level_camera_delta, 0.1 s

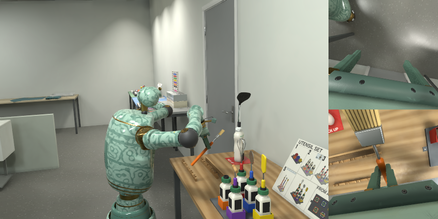R 225 493 1634, 32 94 6, 18 0 -98, 15. L -192 537 2493, 0 100 0, -18 0 98, 110. Base. Camera 1502, -1 16 99, 100 5 0

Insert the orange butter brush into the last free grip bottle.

R501474450503500482485 L500500500500500500500 B500500500
